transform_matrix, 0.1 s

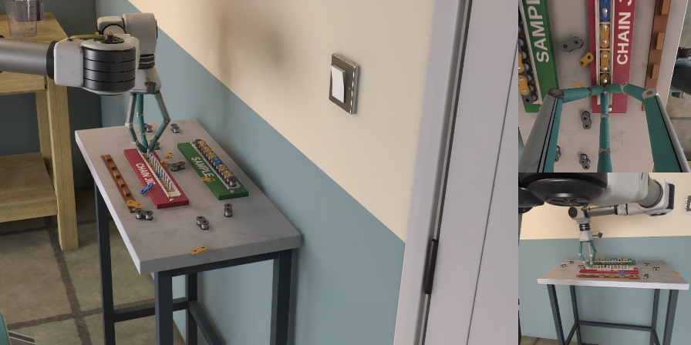R 516 -109 34, 0 -7 -100, -84 54 -4, 2, tips 0 -8 199, 8 4 200, -6 3 200. Base. Camera 13 -1834 756, 39 83 -40, 91 -41 3
matrix: -0.541 -0.841 0.000 0.516 -0.839 0.539 -0.065 -0.109 0.055 -0.035 -0.998 0.034; gripper: 0.002; thumb: 0.000 -0.008 0.199; index: 0.008 0.004 0.200; middle: -0.006 0.003 0.200
base: 0.000 0.000 0.000

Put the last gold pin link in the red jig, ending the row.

matrix: -0.541 -0.841 0.003 0.515 -0.841 0.541 -0.018 -0.109 0.014 -0.012 -1.000 0.031; gripper: 0.000; thumb: 0.000 -0.005 0.198; index: 0.002 0.001 0.197; middle: -0.001 0.001 0.198
